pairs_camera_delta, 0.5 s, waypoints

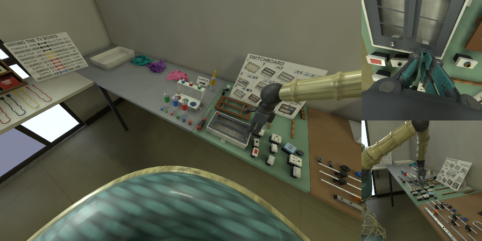R 403 50 661, 10 69 71, 61 -61 50, 7. Base. Camera 601, 0 -63 -77

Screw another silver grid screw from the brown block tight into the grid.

position x=+0 y=+1 z=+2 rotation rx=+0.0 ry=+0.1 rz=-0.7 grip=+15 | base forward=+0 left=+0 turn_left=+0.0
